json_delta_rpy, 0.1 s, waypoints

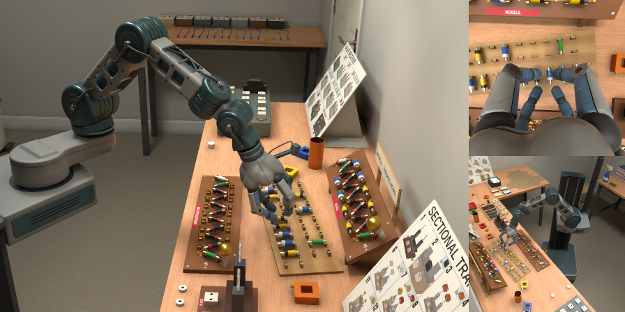R 378 -520 92, 27 -33 -91, -95 6 -31, 34, tips 0 -27 158, 26 0 158, 0 26 157, -26 0 157. Base. Camera -587 -1161 794, 70 57 -44, 64 -77 1

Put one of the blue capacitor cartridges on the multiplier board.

{"arm": {"position": {"x": 8.4, "y": -21.1, "z": -29.0}, "rotation": {"roll": -1.3, "pitch": -1.2, "yaw": 5.5}, "index": {"index_x": -0.1, "index_y": 0.0, "index_z": -0.1}, "middle": {"middle_x": 0.0, "middle_y": 0.1, "middle_z": 0.0}, "ring": {"ring_x": -0.1, "ring_y": 0.0, "ring_z": 0.0}}, "base": {"forward": 0.3, "left": 0.0, "turn_left": 0.0}}
